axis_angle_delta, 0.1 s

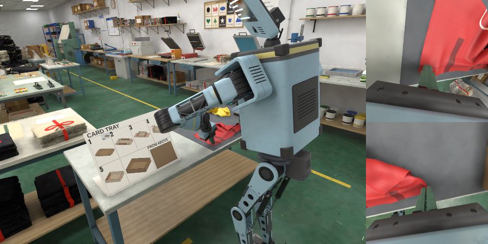R 312 -206 847, 0 -5 -100, 0 -100 5, 2. L 301 91 819, 0 -44 -90, 1 -90 44, 0. Base. Camera -515 975 1474, 71 -58 -40, -64 -76 -5

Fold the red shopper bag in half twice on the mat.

right position: 0.0 -0.4 -1.8; rotation: -0.13 -0.98 -0.17 0.1; gripper: 0.0
left position: 0.0 0.1 -0.3; rotation: 0.93 0.23 0.29 0.4
base: 0.0 0.0 0.0
